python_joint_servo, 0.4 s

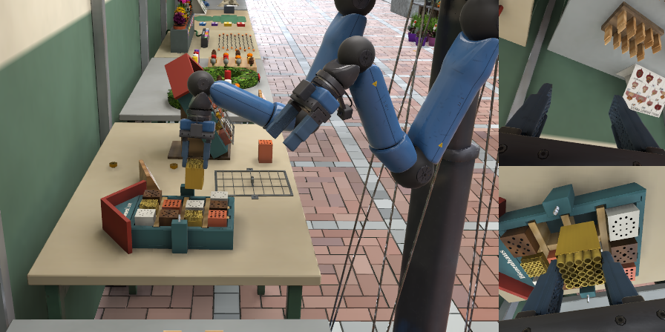R joints 24 13 102 16 -110 -75, 507 -347 175, 19 19 -96, -83 56 -5, 48. L joints -10 18 135 0 -109 0, 555 133 405, 69 -12 -71, 17 99 0, 72. Torso joints 805. Base. Camera 1244 1083 797, -50 -78 -36, -85 53 2
right.servo_j([0.426, 0.234, 1.788, 0.271, -1.915, -1.302])
right.gripper.move(0.048)
left.servo_j([-0.175, 0.321, 2.358, -0.004, -1.897, 0.003])
left.gripper.move(0.072)
torso.move(0.805)
base.move(0.000, 0.000, 0.000)

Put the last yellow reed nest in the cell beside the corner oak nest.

right.servo_j([0.424, 0.404, 1.443, 0.263, -1.802, -1.371])
right.gripper.move(0.044)
left.servo_j([-0.174, 0.321, 2.360, -0.002, -1.898, 0.002])
